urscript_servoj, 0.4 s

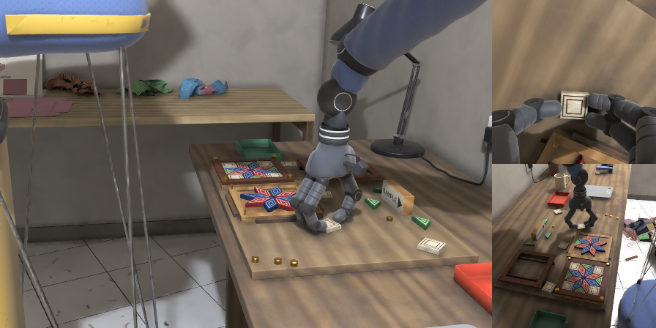R joints 73 28 -116 111 -62 -25 -26, 536 -88 27, 0 0 -100, -96 -26 0, 34, tips 0 -29 159, 15 28 160, -15 28 161. Torso joints 880. Camera 3 -1044 497, 33 89 -30, 94 -34 3
servoj([1.2797, 0.4964, -2.0268, 1.9339, -1.0903, -0.4444, -0.4479])
rq_move(198)
set_thumb([0.000, -0.029, 0.159])
set_index([0.015, 0.028, 0.160])
set_middle([-0.015, 0.028, 0.161])
set_torso([0.880])

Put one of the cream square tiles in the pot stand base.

servoj([1.2819, 0.4970, -2.0255, 1.9363, -1.0931, -0.4428, -0.4457])
rq_move(205)
set_thumb([0.000, -0.027, 0.157])
set_index([0.015, 0.027, 0.159])
set_middle([-0.015, 0.024, 0.159])
